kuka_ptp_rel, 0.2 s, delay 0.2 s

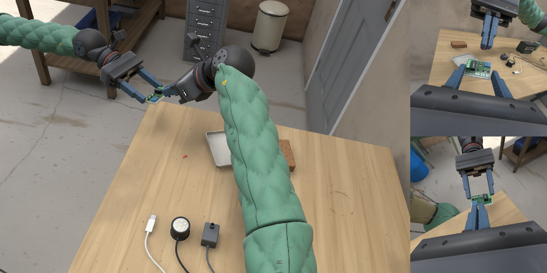R joints 92 30 -82 99 -49 67 -56, 705 105 181, -34 67 -66, 87 48 3, 3. L joints 57 68 -54 129 -85 27 -13, 680 167 139, 45 -85 -27, -89 -46 0, 59. Torso joints 468. Camera 413 -470 686, 42 57 -71, 86 -50 11

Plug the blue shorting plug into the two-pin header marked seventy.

R: PTP_REL {A1 0.06, A2 0.06, A3 -0.03, A4 0.15, A5 -0.10, A6 -0.16, A7 0.23}
R: GRIP(0.4)
L: PTP_REL {A1 -0.10, A2 0.04, A3 0.12, A4 -0.02, A5 0.45, A6 -0.03, A7 -0.65}
L: GRIP(49.3)
